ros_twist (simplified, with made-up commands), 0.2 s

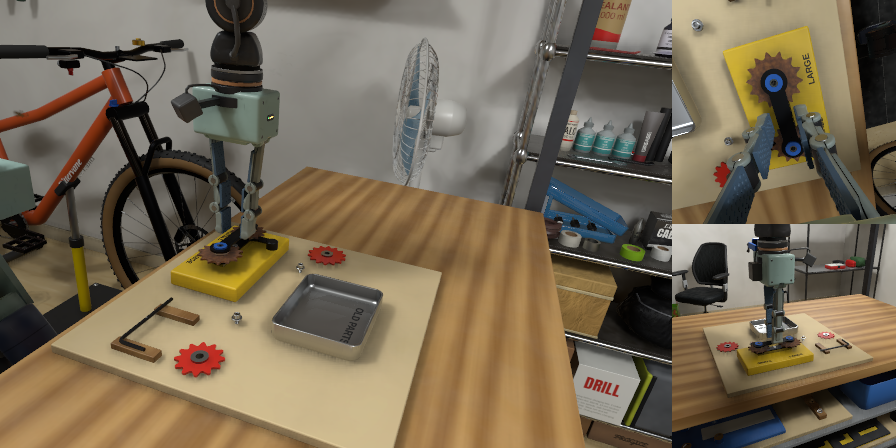R 514 134 89, 0 0 -100, -100 0 0, 26. Base. Camera 825 -412 372, -26 88 -41, 94 33 10

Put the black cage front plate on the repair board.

twist: {linear: {x: 0.002, y: 0.000, z: -0.035}, angular: {x: 0.00, y: 0.00, z: 0.00}}
gripper: {position: 0.026}
cmd_vel: {linear: {x: 0.000, y: 0.000}, angular: {z: 0.00}}
